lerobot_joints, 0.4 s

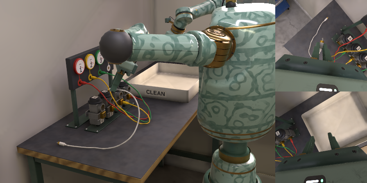R joints 125 68 -118 138 -139 95 58, 412 -296 238, 46 -12 -88, -26 -97 0, 45. L joints 109 55 -102 137 -149 118 75, 403 257 230, 39 26 -88, 56 -83 0, 12. Torso joints 394. Camera -203 1231 628, 43 -83 -34, -89 -45 -4
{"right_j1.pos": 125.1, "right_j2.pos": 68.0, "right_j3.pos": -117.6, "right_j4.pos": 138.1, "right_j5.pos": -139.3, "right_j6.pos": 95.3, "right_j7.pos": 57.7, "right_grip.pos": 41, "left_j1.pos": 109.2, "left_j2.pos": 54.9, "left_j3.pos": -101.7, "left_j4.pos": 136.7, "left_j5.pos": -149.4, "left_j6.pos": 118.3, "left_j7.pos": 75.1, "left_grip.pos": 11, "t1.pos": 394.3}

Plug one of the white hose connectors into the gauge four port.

{"right_j1.pos": 124.9, "right_j2.pos": 68.1, "right_j3.pos": -117.7, "right_j4.pos": 138.0, "right_j5.pos": -139.4, "right_j6.pos": 95.1, "right_j7.pos": 57.8, "right_grip.pos": 41, "left_j1.pos": 106.9, "left_j2.pos": 35.3, "left_j3.pos": -98.5, "left_j4.pos": 132.3, "left_j5.pos": -148.4, "left_j6.pos": 119.4, "left_j7.pos": 80.8, "left_grip.pos": 6, "t1.pos": 395.0}
